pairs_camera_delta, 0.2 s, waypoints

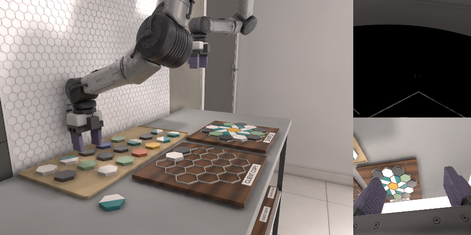R 101 -238 1172, 0 97 23, 47 -21 86, 94. L -281 84 811, 1 97 24, 56 -20 80, 57. Base. Camera 309, 0 -97 -23

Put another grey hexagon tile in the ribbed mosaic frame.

R: position x=+0 y=+0 z=+0 | L: position x=-1 y=+5 z=+2 rotation rx=-0.1 ry=-1.6 rz=+0.1 | base forward=+0 left=+0 turn_left=+0.0
